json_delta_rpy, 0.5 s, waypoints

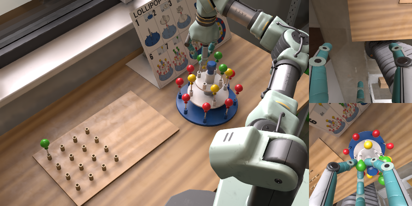R 268 -683 958, 3 -1 -100, -99 14 -3, 21, tips 0 -17 146, 17 10 146, -17 10 146. L 415 180 1103, 0 0 -100, 0 -100 0, 142, tips 0 82 147, 71 -41 147, -71 -41 147. Base. Camera 87 348 1887, 21 -64 -74, -95 -31 0

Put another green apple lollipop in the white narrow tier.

{"right": {"position": {"x": -0.1, "y": -0.3, "z": -1.8}, "rotation": {"roll": -0.1, "pitch": -0.1, "yaw": 0.0}, "grip": 0.24, "thumb": {"thumb_x": 0.0, "thumb_y": -8.1, "thumb_z": 0.1}, "index": {"index_x": 6.0, "index_y": 3.0, "index_z": 0.2}, "middle": {"middle_x": -5.9, "middle_y": 3.0, "middle_z": 0.2}}, "left": {"position": {"x": -0.2, "y": 0.7, "z": 0.0}, "rotation": {"roll": -0.1, "pitch": 0.0, "yaw": 0.0}}, "base": {"forward": 0.1, "left": 0.0, "turn_left": 0.0}}
